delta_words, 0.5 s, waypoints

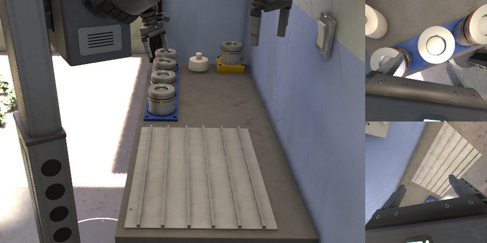R 226 291 1012, 0 100 0, -71 0 -71, 110. L -98 571 1715, 26 96 -14, -56 4 -83, 110. Base. Camera 700, 1 47 88, 100 -2 0

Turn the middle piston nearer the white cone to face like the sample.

R right 0 L right 35 up 7 near 41 tipaway 7 cw 12 tipleft 21 B500500500
